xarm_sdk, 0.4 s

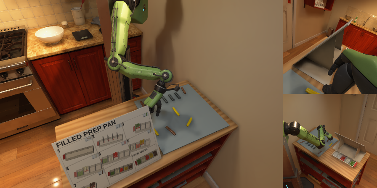R 372 -532 133, 16 -18 -97, -59 -80 6, 16, tips 15 25 124, 16 68 126, 6 44 74, -10 40 66. Base. Camera 515 -1067 830, -27 67 -69, 93 36 -1
arm.set_servo_cartesian([371.9, -531.8, 132.8, 176.7, -13.5, -35.7])
arm.set_gripper_position(142)
arm.move_thumb(14.9, 25.0, 124.3)
arm.move_index(15.5, 68.3, 125.7)
arm.move_middle(6.4, 43.6, 74.0)
arm.move_ring(-10.0, 40.2, 66.1)
base.move(0.0, 0.0, 0.0)

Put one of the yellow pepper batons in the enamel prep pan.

arm.set_servo_cartesian([372.4, -531.3, 93.8, 176.5, -13.6, -35.7])
arm.set_gripper_position(143)
arm.move_thumb(14.9, 24.4, 124.4)
arm.move_index(15.4, 68.6, 125.7)
arm.move_ring(-9.9, 40.2, 65.7)
